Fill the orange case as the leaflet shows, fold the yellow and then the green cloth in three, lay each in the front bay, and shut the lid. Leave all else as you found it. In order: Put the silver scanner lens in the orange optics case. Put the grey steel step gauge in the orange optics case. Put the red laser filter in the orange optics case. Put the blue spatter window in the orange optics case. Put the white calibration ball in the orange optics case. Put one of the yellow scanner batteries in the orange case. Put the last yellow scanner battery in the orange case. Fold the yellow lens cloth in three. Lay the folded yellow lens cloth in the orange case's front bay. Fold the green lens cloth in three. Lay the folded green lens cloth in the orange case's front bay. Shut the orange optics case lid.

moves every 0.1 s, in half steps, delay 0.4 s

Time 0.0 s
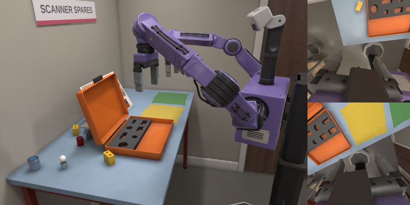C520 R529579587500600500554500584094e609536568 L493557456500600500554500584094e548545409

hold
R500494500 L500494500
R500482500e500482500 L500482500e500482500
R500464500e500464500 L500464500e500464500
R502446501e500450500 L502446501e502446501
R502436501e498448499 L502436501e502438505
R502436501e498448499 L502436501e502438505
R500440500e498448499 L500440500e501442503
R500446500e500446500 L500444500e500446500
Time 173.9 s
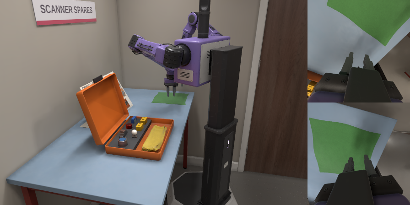C520 R553633702500600500599500513033e578501679 L531633642500600500599500513034e476532598

R574484541500534500500 L586486539500534500500e554512544
R589482549500542500500 L606482547500542500500e568522552
R594486551500546500500 L616484550500546500500e578528553
R589494547500546500500 L612490549500546500500e585534552
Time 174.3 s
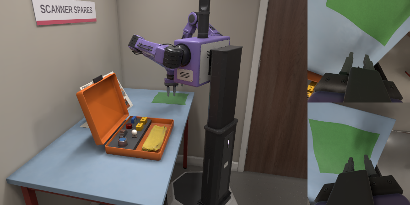C520 R555632703500600500600500510033e579501679 L533632643500600500599500510034e477532598

R571518538500536500500 L590514539500538500500
R550542527500524500500 L565540527502526501500
R528556515 L535558515
R512558507501506498500e495530524 L514560508e517552506
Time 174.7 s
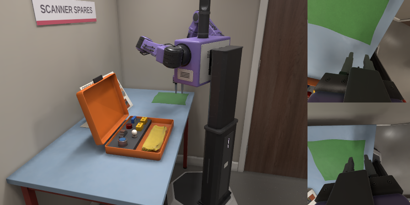C520 R568630711500600500599500487033e587498682 L549630651500600499599500487034e487535607

R504540501e488532519 L503544503
R501522498e492518510 L501524498501500498500
Re494506504 L499508497
hold
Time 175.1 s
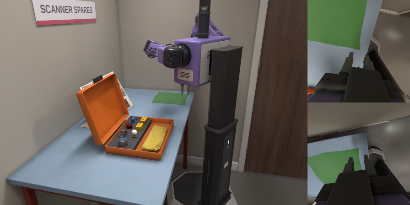C520 R577636715500600500596500473033e592502687 L560636656499600499596501473034e498542613

R500500500
hold
R494510498 L498510499e498518499
R487528495 L496530499e495540496
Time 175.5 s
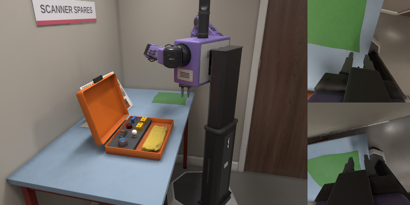C520 R577640715500600500596500473033e590506690 L560640656500600500596500473034e499547613

R483548494 L494548498e496552494
R481560493 L492562499e502552494
R486564497 L492564499e505554493
R491558496 L496558499e501560487
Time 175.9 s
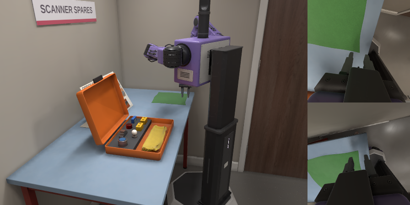C520 R576641715500600500596500473033e590506690 L560641656500600500596500473034e498547613

R496544499 L499542497e502552490
L499524497e497534490
hold
hold
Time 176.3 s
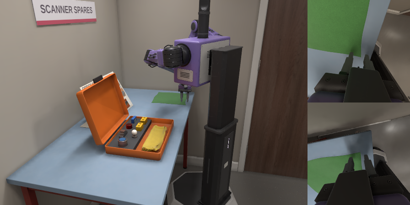C520 R574650714500600500596500473033e586514692 L559650656500600500596500473034e498556612

hold
L502500501
R500500500
R498502499 L500502500
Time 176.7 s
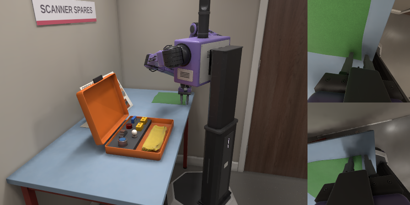C520 R573655714500600500596500473033e584519694 L558655655500600500596500473034e498562610

R497504501 L497504501
R496506500 L495506502
R493506502500500500495 L493506502500500500495
R493506502 L491506501
R493506502500500500495 L490508503500500500493
R490506503500500500492 L490506503
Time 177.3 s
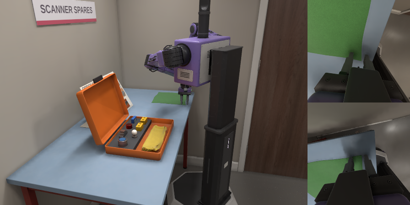C520 R573655714500600500596500473033e584519694 L558655655500600500596500473034e498563610

R490506503500500500490 L490506503500500500492
R490504503500500500496 L488506504
R490504503498500499497 L489506502500500500496
R490506505 L489506502
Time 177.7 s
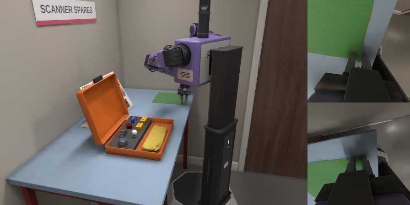C520 R572655714500600500596500473020e584520694 L557655656500600500596500473022e498563610

R490506505500500500494 L490506503498500499497
R492504503 L490504503
R495504502 L492506503498500499495
R497504503498500499495 L493506502500500500500
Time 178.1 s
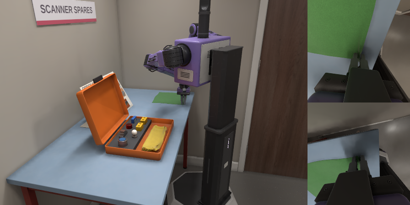C520 R571655715500600500596500473013e583520694 L556655656500600500596500473010e497562610

R497506501
hold
hold
hold
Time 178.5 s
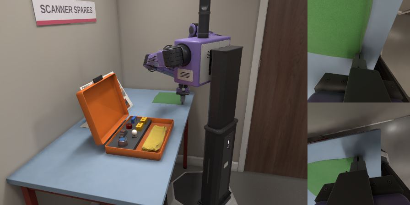C520 R570655715500600501596500473002e582520694 L555655656500600500596500473002e496562610

R488486504 L485486505
R474468507 L473468509
R458450514 L459450512
R448442514 L448442514e459462489
R436444516 L439446515e455470483
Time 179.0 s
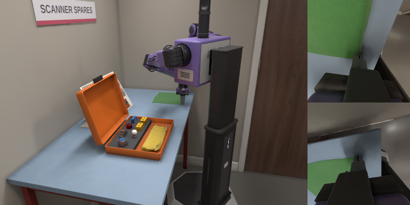C520 R570655715500600500596500473002e582520694 L555655656500600500596500473002e496562610

R431456519 L431458519e455478479
R428480522 L425480523e463494479
R428504522 L427504524
R430524521 L430524521
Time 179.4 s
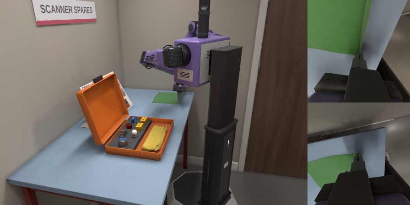C520 R564649717500600500596500473002e581516691 L549649658500600500596500473002e492557609

R435534518 L435536518
R445538515 L445538515
R455538513 L455538513
R463536512 L464536510
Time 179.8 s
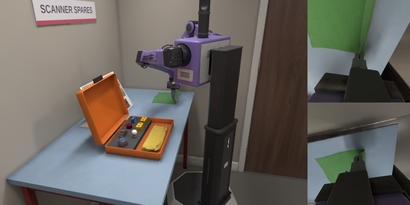C520 R553644720500600499596500472002e576515688 L538644661500600500596500473002e485555605

R469532508502498501510 L469534508500500500510
R474522507502500501509 L474524507500500500509e500520496
R476512506502500501510 L478512507500500500516e495514492
R478504507 L478504507
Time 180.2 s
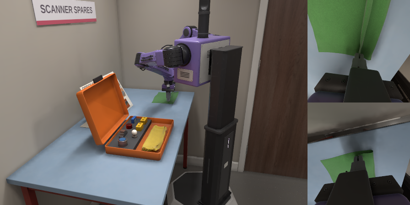C520 R543650723500600499596499472002e571524688 L528650664500600500596500473002e483558603

R476500506 L476500506
R474500507 L474500507
R471496508 L471496508
R474486507 L473486509
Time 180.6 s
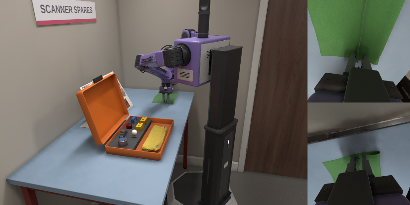C520 R538654724500600500596500473022e568530688 L523654665500600500596500473021e483562602

R473474509500500500503 L473474509500500500504
R463472512 L462472511
R446476518500500500507 L442476517500500500506e482494487
R424480527 L415480526e480498484
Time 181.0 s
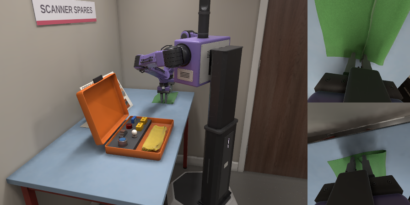C520 R533654725500600500596500473022e567532687 L519654666500600500596500473021e482562601

R406482535500498500500 L397482529e482502485
R411484532 L401484529e487500489
R429486524 L421488523e494502493
R458490514 L452492514
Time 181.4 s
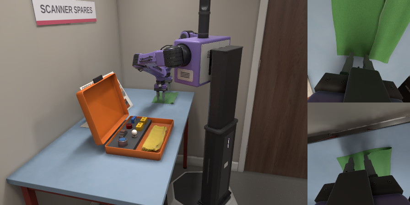C520 R527650727500600500596500473032e565532686 L512650669500600500596500473031e479560600

R480494507501500503503 L476496506499500502503
hold
hold
R499500502500500500500
